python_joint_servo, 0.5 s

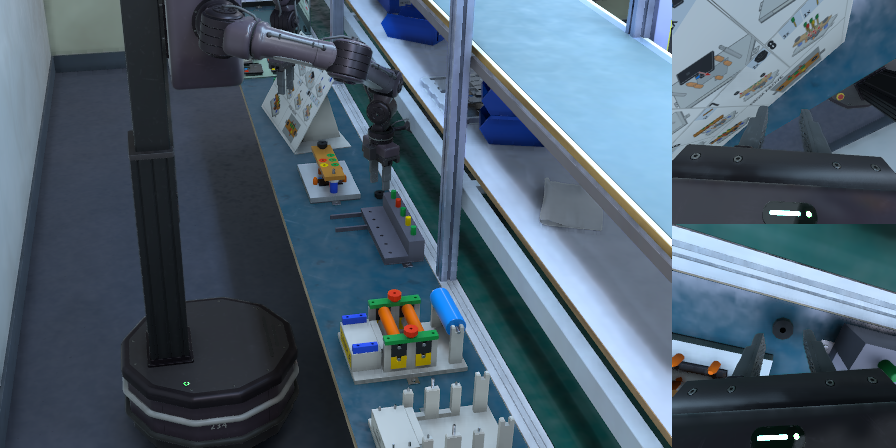R joints 81 24 -114 82 -62 -5 129, 482 -117 50, -1 0 -100, 34 -94 0, 45. L joints 106 90 -125 130 -75 -12 -92, 300 345 158, 0 0 -100, -64 -76 0, 37. Torso joints 773. Base. Camera -104 -2467 1238, 17 86 -48, 98 -19 0
right.servo_j([1.413, 0.422, -1.984, 1.438, -1.080, -0.081, 2.248])
right.gripper.move(0.045)
left.servo_j([1.849, 1.571, -2.183, 2.271, -1.312, -0.212, -1.599])
left.gripper.move(0.037)
torso.move(0.773)
base.move(0.000, 0.000, 0.000)

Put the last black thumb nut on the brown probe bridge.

right.servo_j([1.367, 0.394, -1.996, 1.380, -1.044, -0.095, 2.224])
left.servo_j([1.849, 1.569, -2.183, 2.271, -1.312, -0.211, -1.597])
